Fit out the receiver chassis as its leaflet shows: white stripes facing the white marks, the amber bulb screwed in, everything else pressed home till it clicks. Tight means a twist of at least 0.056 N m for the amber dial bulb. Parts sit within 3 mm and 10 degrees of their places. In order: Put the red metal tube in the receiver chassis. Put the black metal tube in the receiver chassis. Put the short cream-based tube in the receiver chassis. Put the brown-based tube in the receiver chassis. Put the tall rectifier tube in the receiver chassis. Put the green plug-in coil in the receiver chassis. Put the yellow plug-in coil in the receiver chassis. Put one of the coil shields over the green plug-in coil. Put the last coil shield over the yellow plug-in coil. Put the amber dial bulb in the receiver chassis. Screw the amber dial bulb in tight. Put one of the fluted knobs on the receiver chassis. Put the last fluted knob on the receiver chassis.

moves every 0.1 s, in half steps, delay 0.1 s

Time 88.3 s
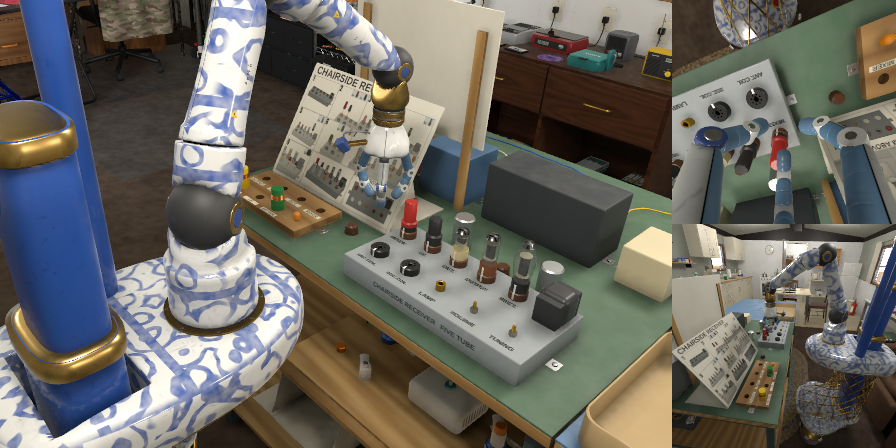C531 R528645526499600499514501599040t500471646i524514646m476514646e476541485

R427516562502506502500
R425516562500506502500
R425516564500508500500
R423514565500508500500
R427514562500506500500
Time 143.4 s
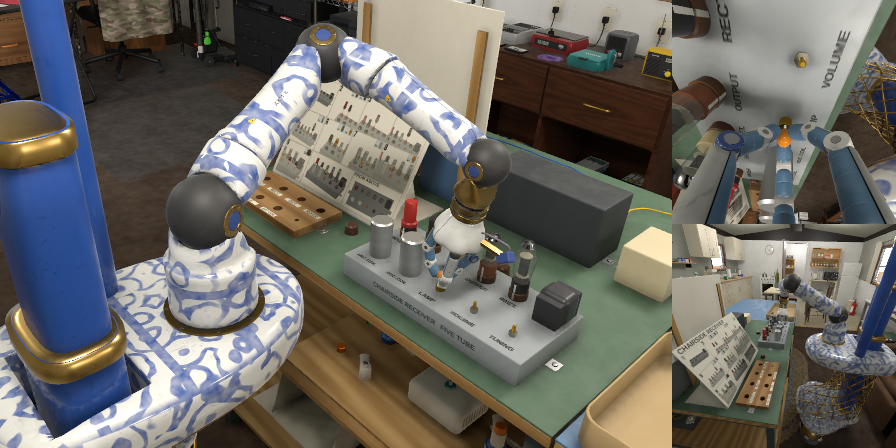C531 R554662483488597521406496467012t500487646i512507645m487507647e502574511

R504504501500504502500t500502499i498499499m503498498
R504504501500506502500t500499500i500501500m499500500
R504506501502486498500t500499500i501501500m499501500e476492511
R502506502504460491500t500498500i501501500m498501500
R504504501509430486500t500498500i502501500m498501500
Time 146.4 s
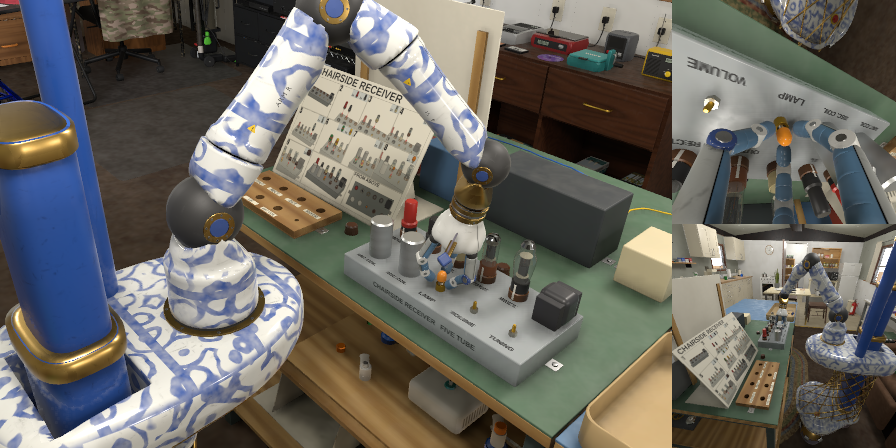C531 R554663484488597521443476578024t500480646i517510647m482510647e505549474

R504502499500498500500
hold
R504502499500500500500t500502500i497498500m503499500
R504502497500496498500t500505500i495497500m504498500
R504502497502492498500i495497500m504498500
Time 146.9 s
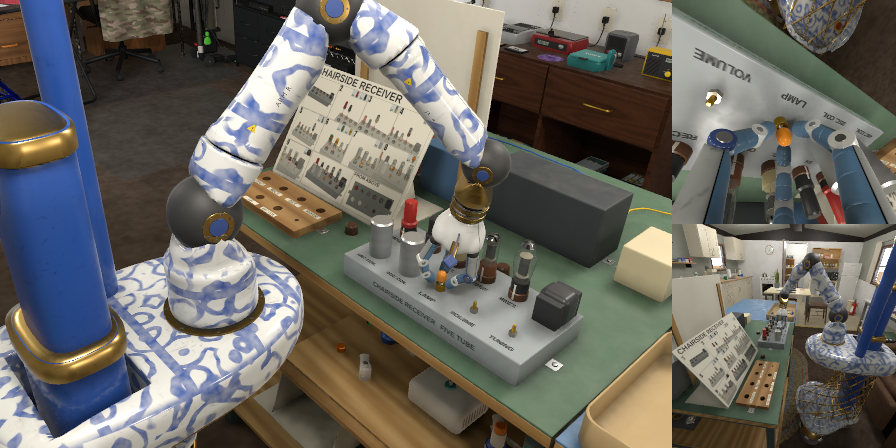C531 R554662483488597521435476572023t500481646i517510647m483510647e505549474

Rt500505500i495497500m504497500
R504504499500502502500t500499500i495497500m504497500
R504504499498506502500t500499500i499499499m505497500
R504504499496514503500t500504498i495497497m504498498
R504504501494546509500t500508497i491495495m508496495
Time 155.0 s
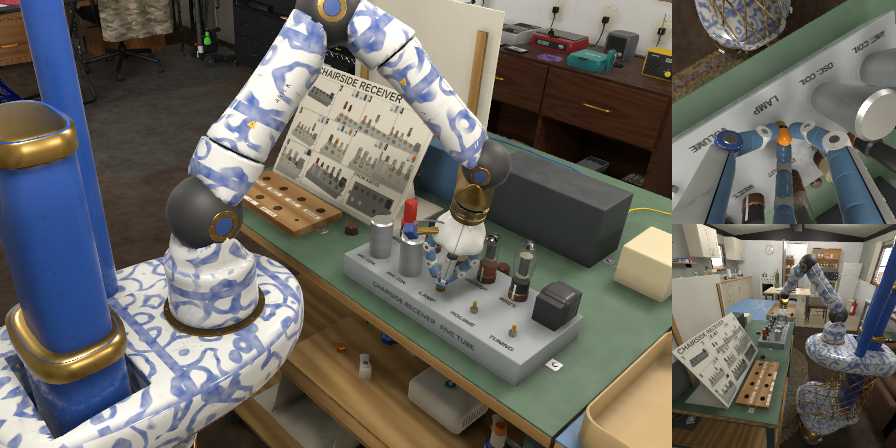C531 R554663483488597521539485591012t500486647i513507647m489506645e504551481

R502502502488598521500
R502504500488598521500e473500530
R502504500488600523500
R504504501488600523500
R504504501488598523500e476504533
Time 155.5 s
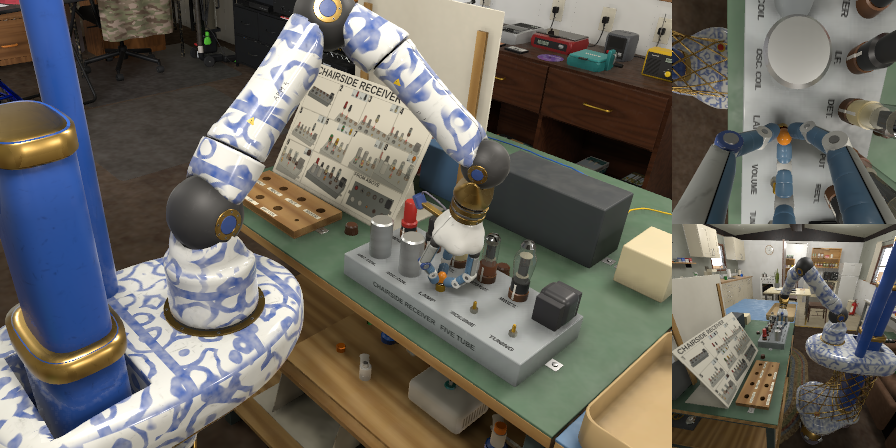C531 R554663483489597521595505530012t500486647i512506647m489507645e503555490

R502504502488600523500
R502504502488600523500t500510495i487495493m508495496
R504506501488598521500e474508534
R504506501488598521500
R502504502488600523500
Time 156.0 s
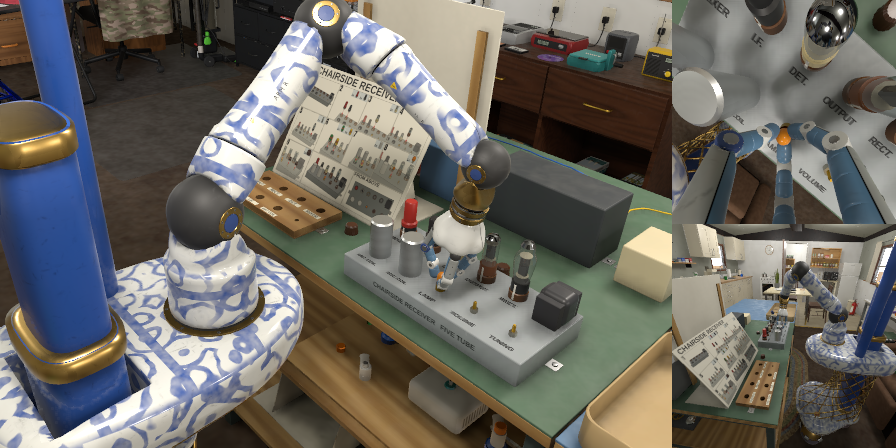C531 R554663483489597521570523432011t500486647i512506646m488507646e502561498

R504506499488600523500e476512533
R504506499488598523500i489494494
R502504502488600523500
R502504502488598523500e474514534
R502506502486600523500
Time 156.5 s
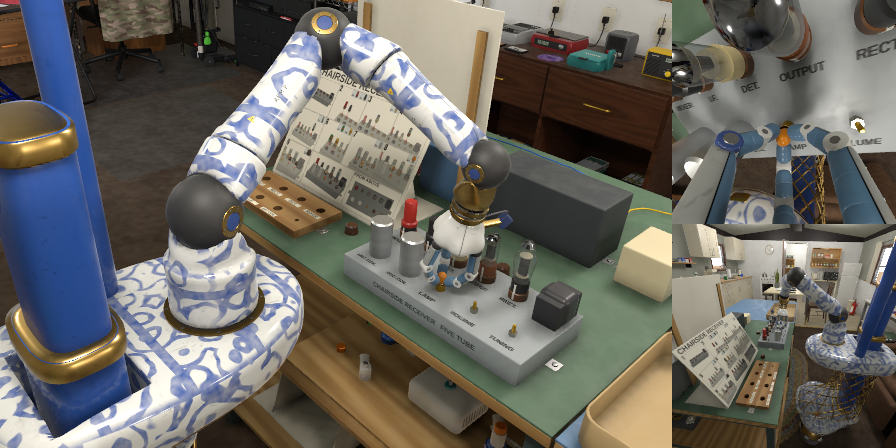C531 R554663483489597521481519404012t500486647i511507645m487507646e502567505

R502506502488598523500i490494495m511494494
R502506500488598521500e477516527
R502506502488592521500
R502506502493556514500
hold
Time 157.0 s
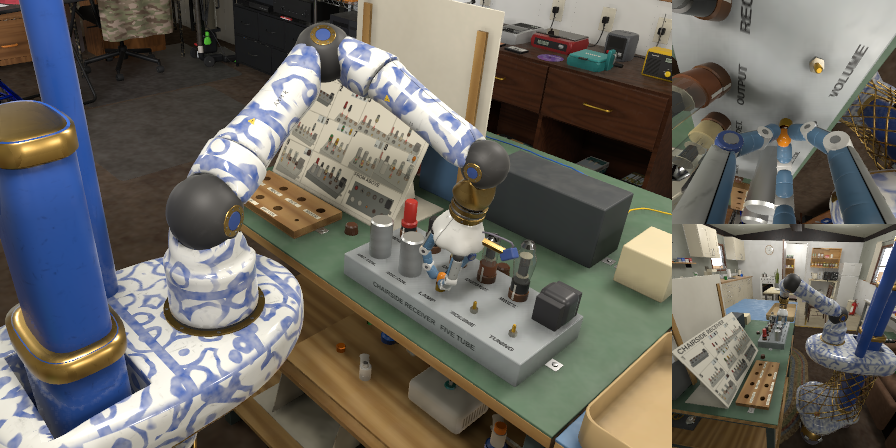C531 R554663483489597520409498459012t500487646i512507646m488508646e502574511

R502506502500502502500
Ri489495495m510492494
R502506500500500502500t500506497i491496496m508494495
R502506500500504502500t500502499i497499499m503498499
R504506501500506502500t500499500i501500500m500501500
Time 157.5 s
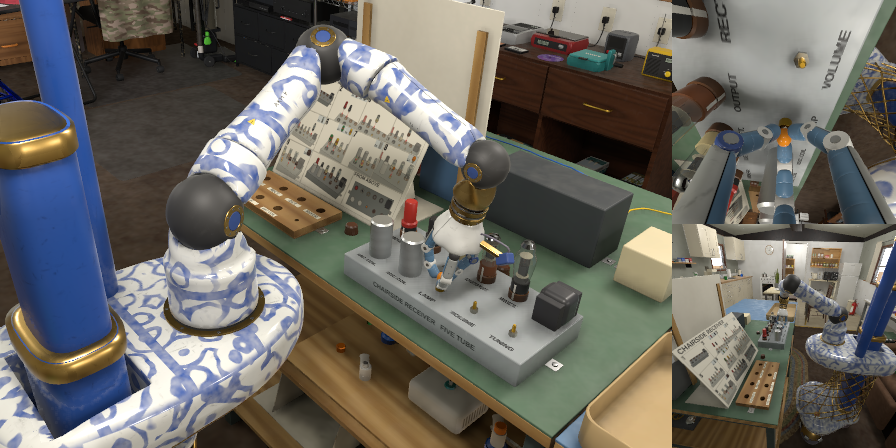C531 R554663483489597521406496467012t500487646i512507646m488508647e502575512

R504506501502486498500t500499500i501501500m499501500
R502506502505458493500t500498500i501501500m498501500e476482505
R502504500509432486500t500498500i502501500m498501500
R504504499511412482500t500497500i503501500m497502500e476466491
R504504499512404479500
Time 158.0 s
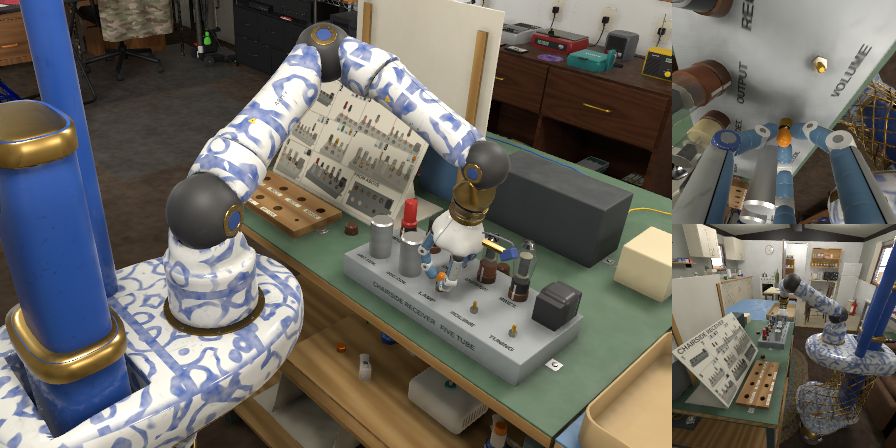C531 R554663483488597521418502443017t500484646i514509646m486509647e502573510

R504502501512404479500t500498500e475464487
R504502499512404479500m499500500
R504504499512404479500t500499500
R504504499512402479500i501501500e476462482
R504502499510404480500t500499500
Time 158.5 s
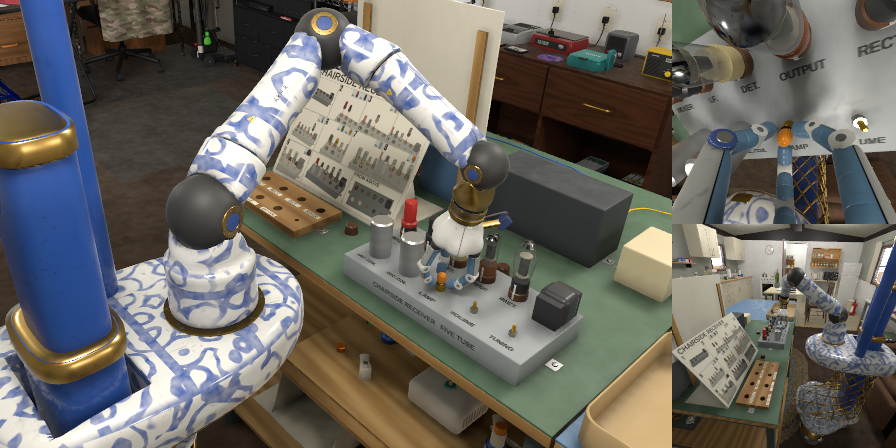C531 R553663483488597521488520403022t500481646i516509646m483511647e502566504

R504502501510404480500
R504502499512404479500e479464478
R506504499512402479500
R506504501512402479500
R504502501512402481500
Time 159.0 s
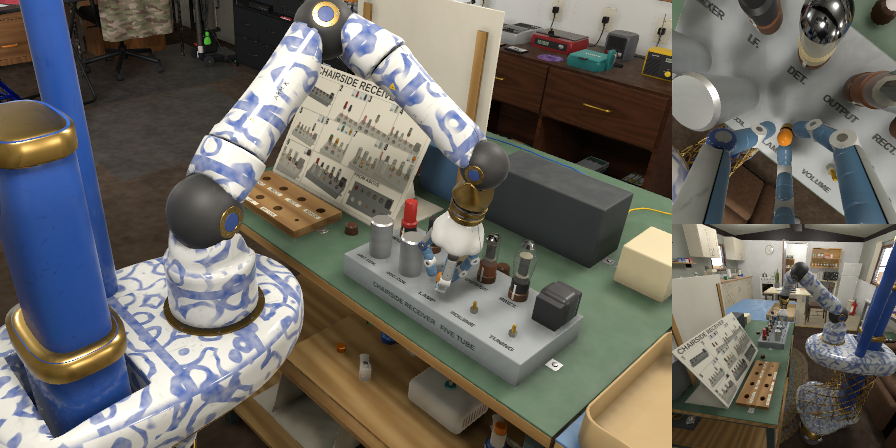C531 R553663483489597521579522443024t500480646i517510646m483511647e502560497

R504502499512404481500e476468474
R504504499512404479500
R502502502512404479500
R504502499512404479500e478468474
R506504499512404479500
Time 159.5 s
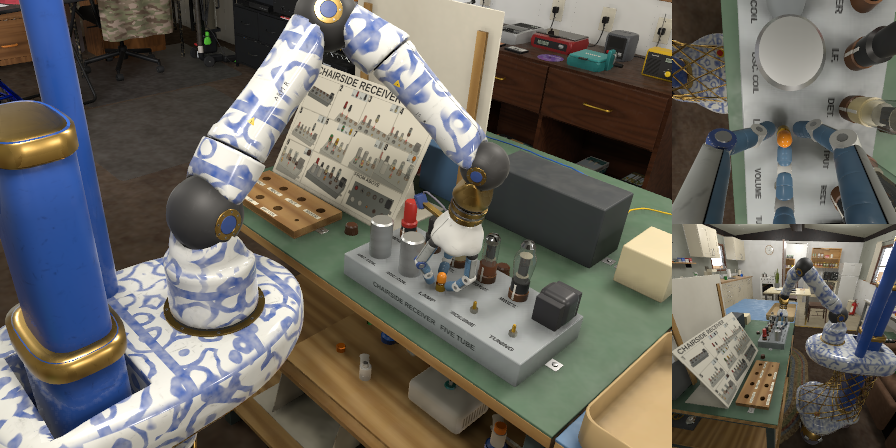C531 R553663483488597521597507524024t500480646i517510646m483511647e503555489

R504504501510404480500
R504502499511410482500
R504502501508446488500
hold
R504502499500498500500
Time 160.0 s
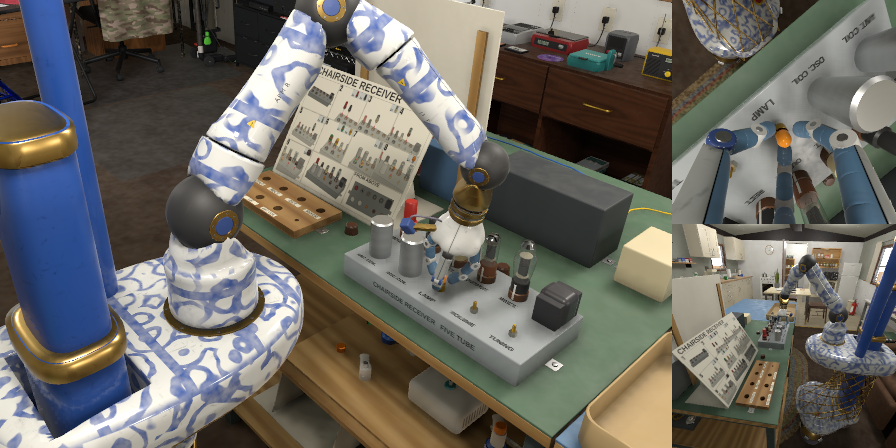C531 R553663483488597521542485590024t500480646i517510646m483511647e504551482

R504502499
Rt500502500i499499500m503498499
R504504501500494500500t500504500i497498500m505496499
R506502501500490498500m504497500
R506502499500496500500t500504500i497498500m504497500
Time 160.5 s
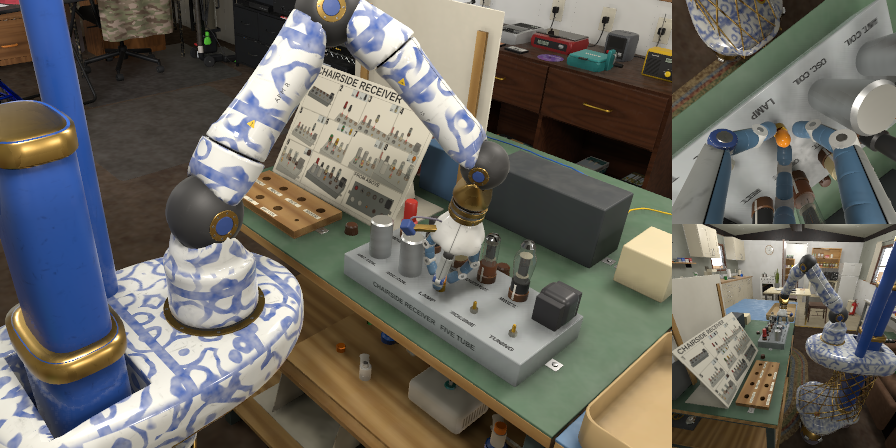C531 R553663483488597521540485590022t500481646i517510646m484510647e504551482

R504502499500504502500t500499500i496498500m499500500
R504504499500506502500t500499500
R504504499498512502500i496498501e475488509
R504504499494546509500t500502499i499499499m503498499
R504504501489582518500t500505498i495497497m507496497
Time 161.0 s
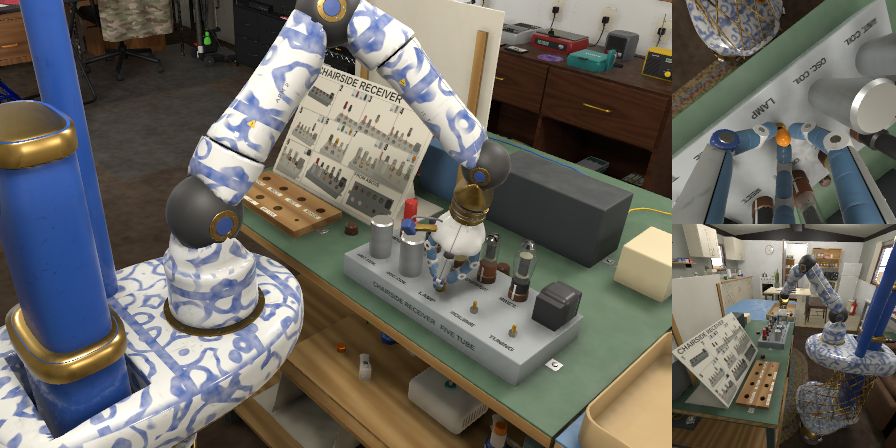C531 R554663483488597521541485590017t500482647i513507647m486508647e504552483

R506504499486598521500t500508497i491495494m511493495
R504504499486600521500t500510495i487493492m514491492e474500532
R504504499488602521500t500510495m513490492
R502502500488602523500
R502502500488600523500i487495493e474504534
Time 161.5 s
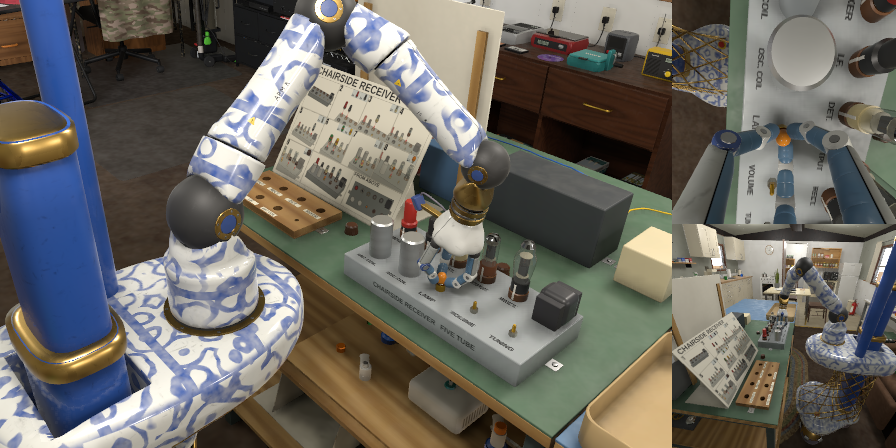C531 R554663483489597521597506524012t500485646i512505646m489509646e503555490

R502502500488600523500i486495493
R502502500488600521500i486496493m511489493
R502502500488600523500e472506534
R502502502488600523500
R502504502486600523500
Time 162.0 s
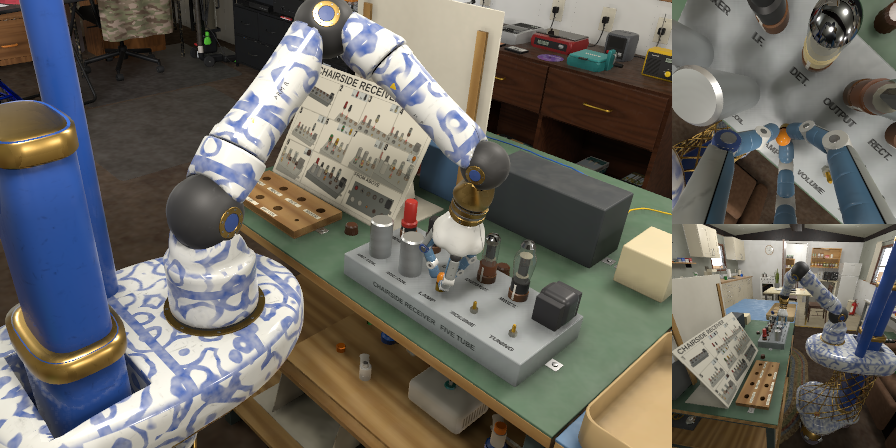C531 R554663483489597521571523434012t500485646i512505645m490509646e502561498

R502504502488600523500
R502504502488600523500i487496494m511488492e474514534
R500504502488600523500
R500504502488600523500
R502504502488600523500e476514531
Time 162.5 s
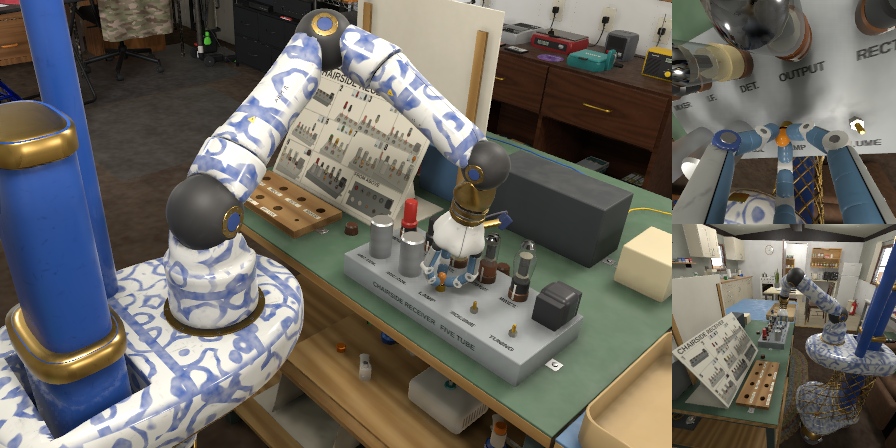C531 R554663483489597521482518403011t500485646i511505645m488508646e502568506

R503504504488602523500t500510495i488497495
R503504504488602523500e476518531
R502504502490592522500
R503504504493556514500i487500495m511486491
hold
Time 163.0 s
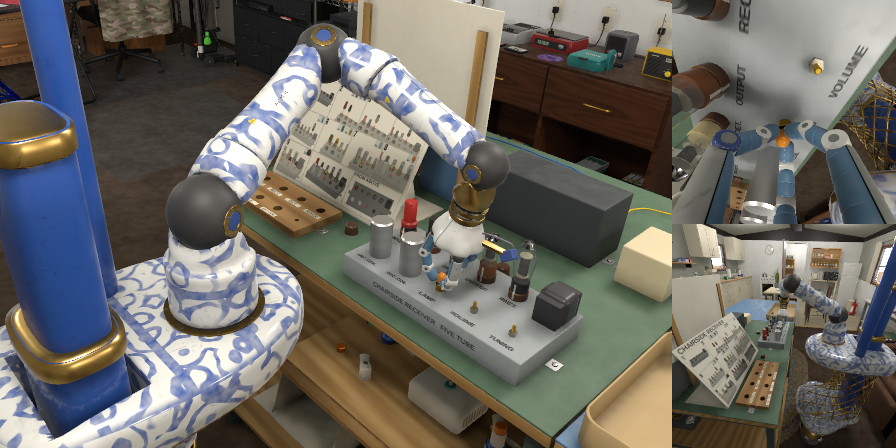C531 R554663483489597521413500451011t500486645i512503644m490510646e502575511

R503504504500502502500i486503495m509483491
hold
Rt500507497i491499497m509491494
R503506504t500502499i496501499m503496498
R503508504t500499500i501500500m499500500
Rt500499500i501501500m498500500
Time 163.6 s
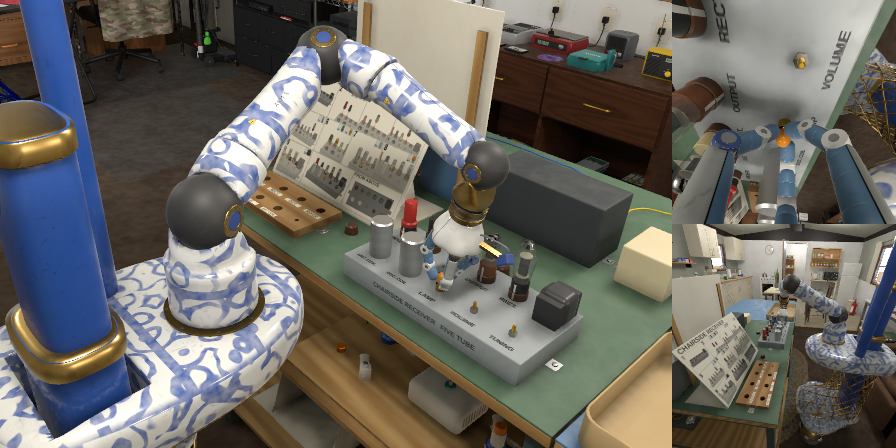C531 R554663483489597521406496467012t500486645i513502645m491511646e502575512

R502502502t500498500i501501500m498500500
R504486501t500498500i501502500m497501500
R504466501t500494500i504505500m493503500
R504444501t500488501i510510501m488504500e456466503
R504430499t500489501i511510501m488503500e453462501
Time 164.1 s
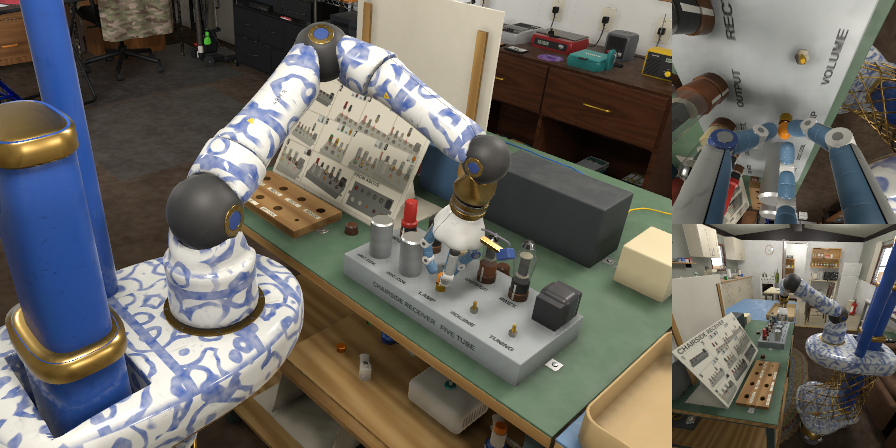C531 R554661483488597521406496466018t500483645i516504645m488512646e501573511

R504428499i507507501
R504432501t500497500
R504446501m498500500
R506464499500494500500
R506484499505460493500
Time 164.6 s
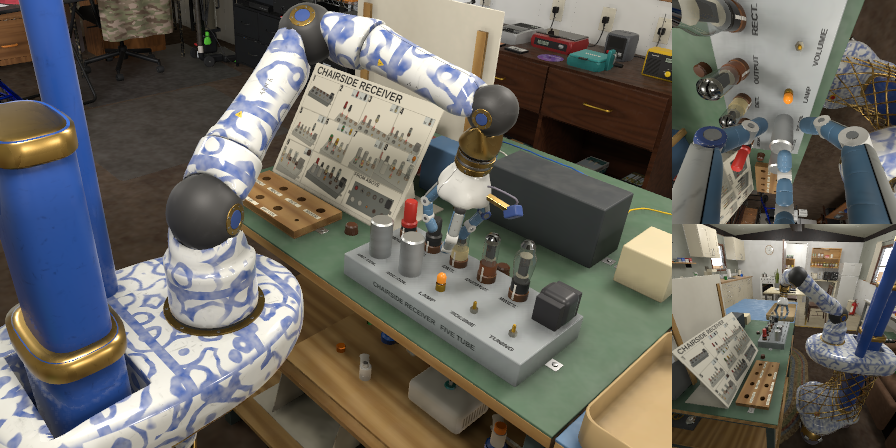C531 R553640483489597521406496466043t500470646i525514646m475515646e495565508

R506498499509424486500e466464484
R504504501512408481500
R504504501512404479500e463460477
R504502499512404479500
R506502499512406479500
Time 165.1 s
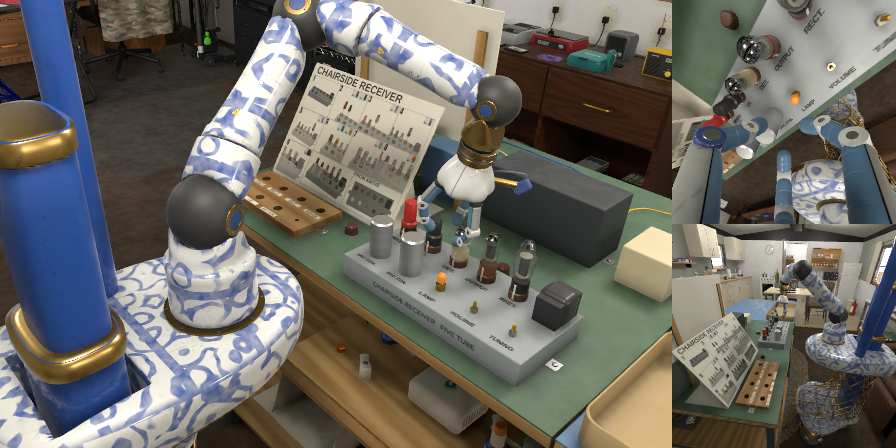C531 R553638483488597521448512415043t500470646i525514646m474515646e493558502

R506502499512406479500e466460472
R504502501510406480500
R506504501510406480500
R506504499512406479500
R506502499512406479500
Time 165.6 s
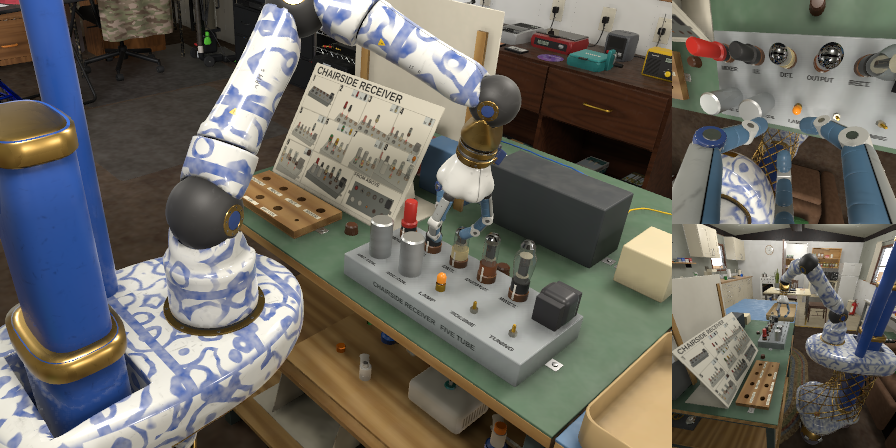C531 R553638483488597521529523407043t500470646i525514646m474515646e492551493

R504502501511406482500e469470468
R506502501510406480500
R506502501512406479500
R506502499512404481500
R506502499512404481500e474476471
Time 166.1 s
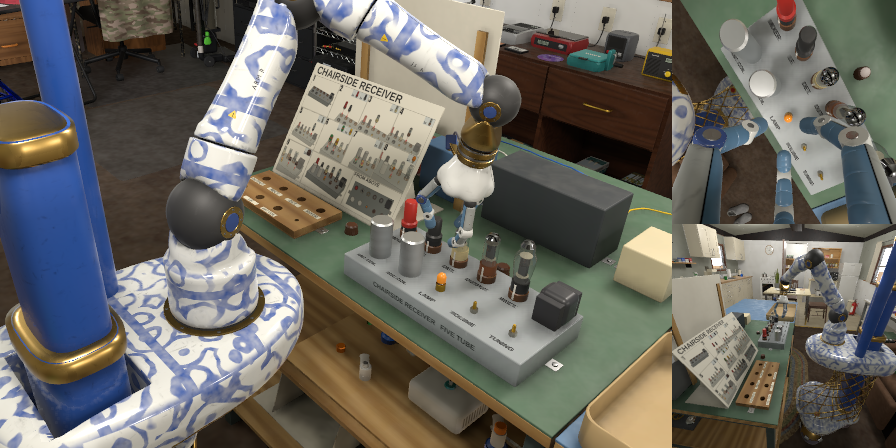C531 R553638483488597521596516478043t500470646i525514646m474515646e492546484

R506502501512406479500
R503504504510410480500
R495506515505438487500
R486508533501466494500
R476510554497476495500
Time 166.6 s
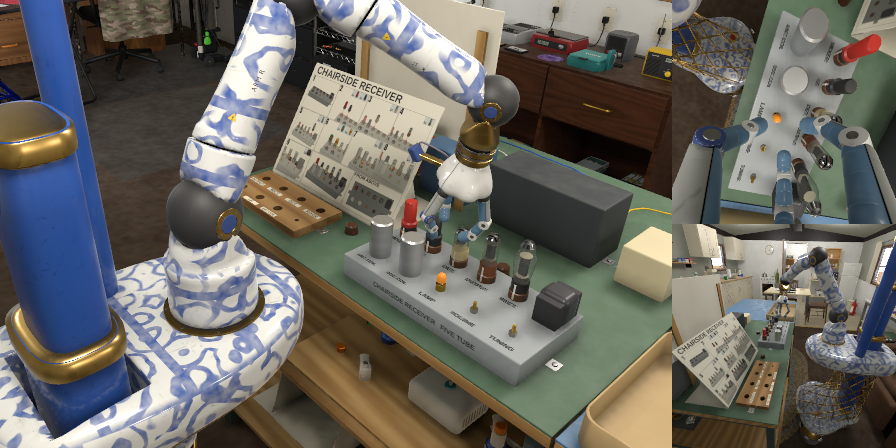C531 R553638485488597520583498556043t500470646i525514646m474515646e491543478

R468514566496472493500
R464516573496468491500
R462516575496468491500
R463516577496468493500e450488504
R462516575496468493500e455492509
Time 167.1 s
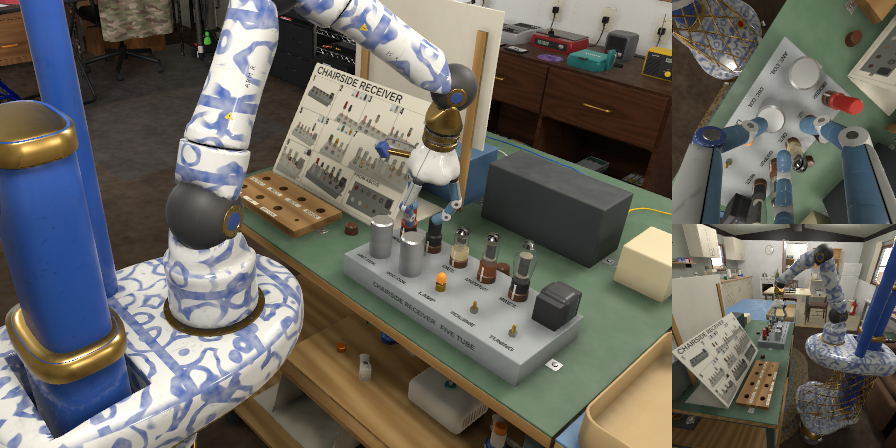C531 R542641503491599514563494577043t500470646i525514646m474515646e482540479

R462516575496466493500
R462516575497466495500
R464516575497468495500
R465516577497468495500
R462516575495466495500
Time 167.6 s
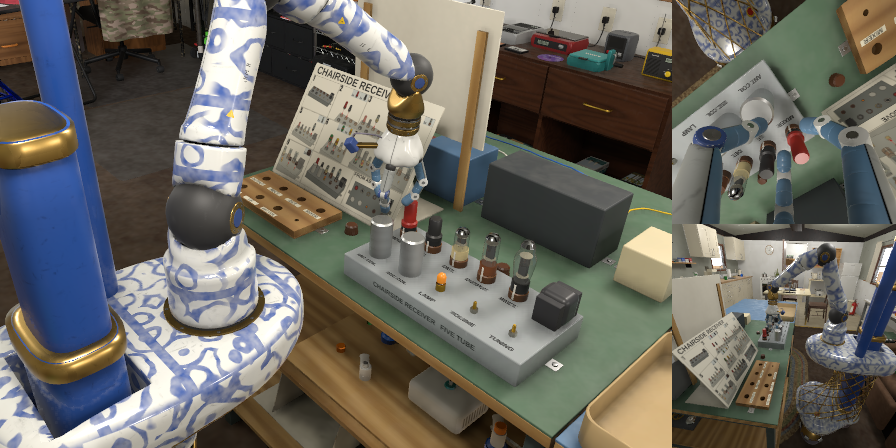C531 R532644521494599508538494592043t500470646i525514646m474515646e476541485

R462518575495466495500
R463518577495466495500
R462524575495468495500
R466544566497472496500e473524546
R472566555498476498500e478532553
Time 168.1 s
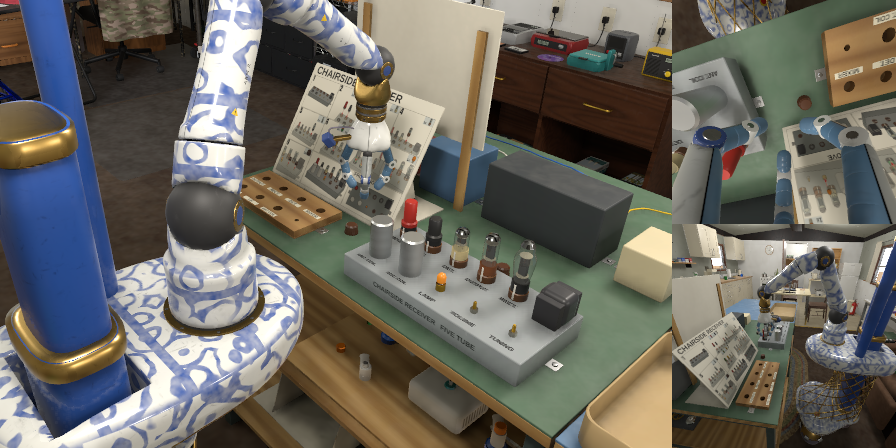C531 R520648542498600502507498600043t500470646i525514646m474515646e472545495

R484584534500484498500e488534549
R497588513
R502572502
R504550499
R504528497
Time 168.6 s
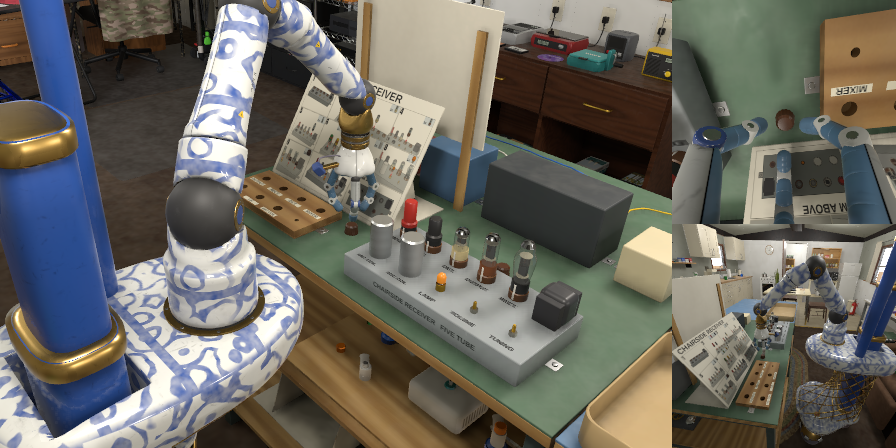C531 R514669552500600500492500600043t500470646i525514646m474515646e473555507

R505512497500500500500
hold
hold
hold
R505518503
